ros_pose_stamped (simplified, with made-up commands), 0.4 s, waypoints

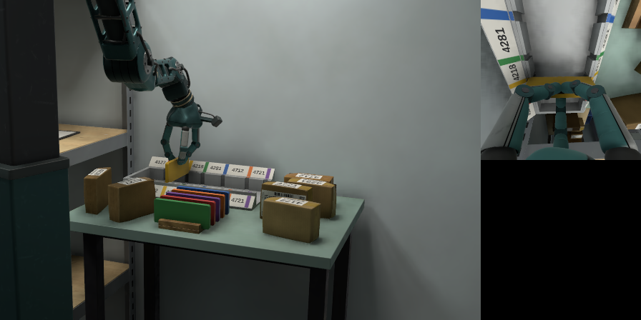R 544 186 85, -7 7 -100, -97 21 8, 5, tips 0 -8 149, 7 4 149, -15 8 152. Base. Camera -704 -906 455, 79 57 -22, 59 -81 2
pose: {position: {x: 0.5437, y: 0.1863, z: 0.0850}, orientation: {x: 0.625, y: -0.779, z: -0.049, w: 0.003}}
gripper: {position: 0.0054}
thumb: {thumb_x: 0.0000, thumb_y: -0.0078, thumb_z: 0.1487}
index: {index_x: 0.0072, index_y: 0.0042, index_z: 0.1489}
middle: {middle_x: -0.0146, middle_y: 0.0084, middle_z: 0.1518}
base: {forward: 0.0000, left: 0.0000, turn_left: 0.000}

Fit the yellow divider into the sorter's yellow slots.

pose: {position: {x: 0.5439, y: 0.1865, z: 0.0746}, orientation: {x: 0.625, y: -0.779, z: -0.049, w: 0.003}}
gripper: {position: 0.0000}
thumb: {thumb_x: 0.0000, thumb_y: 0.0000, thumb_z: 0.1446}
index: {index_x: -0.0058, index_y: -0.0030, index_z: 0.1396}
middle: {middle_x: 0.0063, middle_y: -0.0031, middle_z: 0.1394}
base: {forward: -0.0002, left: 0.0000, turn_left: 0.000}
